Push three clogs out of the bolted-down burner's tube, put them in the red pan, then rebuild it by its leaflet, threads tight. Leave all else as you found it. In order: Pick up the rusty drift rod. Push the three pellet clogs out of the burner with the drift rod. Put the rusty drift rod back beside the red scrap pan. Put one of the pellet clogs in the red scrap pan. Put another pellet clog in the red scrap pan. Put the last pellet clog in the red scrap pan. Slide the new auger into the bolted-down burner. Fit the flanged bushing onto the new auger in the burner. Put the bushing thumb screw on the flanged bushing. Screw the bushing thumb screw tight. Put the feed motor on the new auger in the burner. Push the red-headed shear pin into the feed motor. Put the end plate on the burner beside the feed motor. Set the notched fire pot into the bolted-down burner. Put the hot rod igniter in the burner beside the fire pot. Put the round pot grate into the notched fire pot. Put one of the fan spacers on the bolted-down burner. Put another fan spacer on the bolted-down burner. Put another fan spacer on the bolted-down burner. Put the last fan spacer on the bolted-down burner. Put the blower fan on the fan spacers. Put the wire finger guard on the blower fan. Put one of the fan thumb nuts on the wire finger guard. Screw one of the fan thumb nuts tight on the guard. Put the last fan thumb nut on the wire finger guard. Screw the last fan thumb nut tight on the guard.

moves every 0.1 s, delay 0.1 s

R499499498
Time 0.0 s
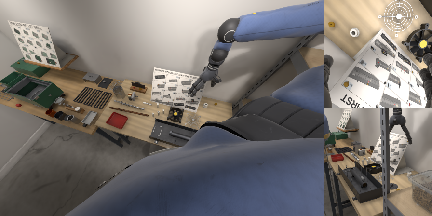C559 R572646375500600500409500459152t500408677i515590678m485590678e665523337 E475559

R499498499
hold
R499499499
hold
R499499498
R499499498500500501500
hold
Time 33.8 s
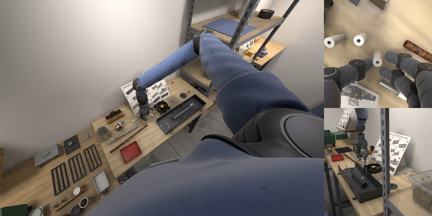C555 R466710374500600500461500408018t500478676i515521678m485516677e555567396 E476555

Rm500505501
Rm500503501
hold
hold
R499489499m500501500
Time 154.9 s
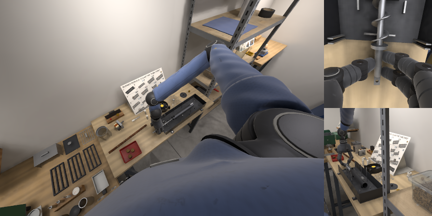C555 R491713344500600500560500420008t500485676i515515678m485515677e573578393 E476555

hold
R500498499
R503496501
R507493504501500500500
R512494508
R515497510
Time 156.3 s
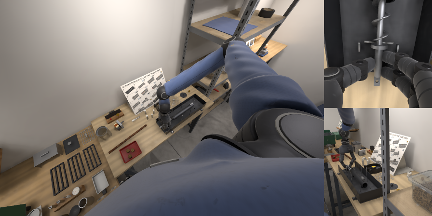C555 R507711356500600501560501420008t500485676i515515678m485515677e596572389 E476555

R516498510
R515498510
R513498510
R511498508
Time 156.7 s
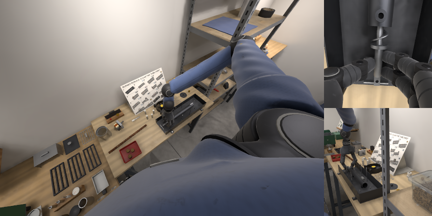C555 R514711361500600501560500420008t500485676i515515678m485515677e603569386 E476555

R506498504
R501499501t500512495i500489496m500491497
Rt500504499i500496499m500497499
Rt500499500i500501500m500501500
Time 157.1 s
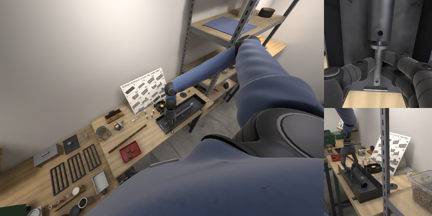C555 R516711363500600501560500420008t500484676i515515678m485515677e605569385 E476555

Rt500498500i500502500m500502500
Rt500498500i500502500m500502500
hold
Ri500501500
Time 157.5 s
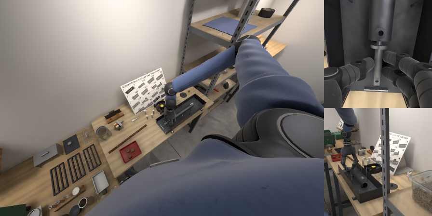C555 R516711363500600501560501420013t500482677i515517678m485517678e605569385 E476555

Rm500499500
hold
hold
R501498499
R503498500
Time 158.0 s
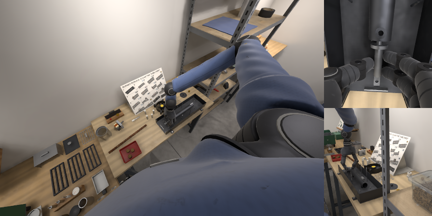C555 R516711363500600501560500420013t500482677i515518678m485517678e605569385 E476555

R504499502
R504499502
R504499502t500500499
R504498502
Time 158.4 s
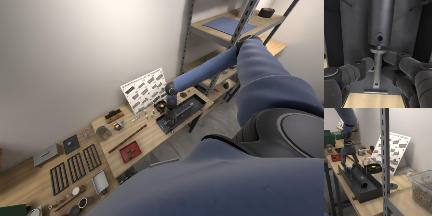C555 R518711364500600501560501420014t500481677i515518678m485517678e608568384 E476555

R504498502
R504499502
R503499502
Ri500500499
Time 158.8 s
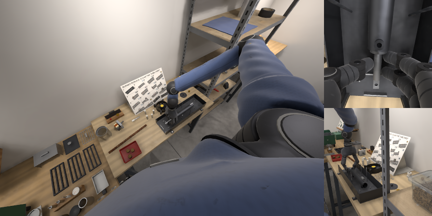C555 R519711365500600501560501420014t500481676i515518678m485517678e610568384 E476555

hold
hold
R498487498
R498474497e503484500
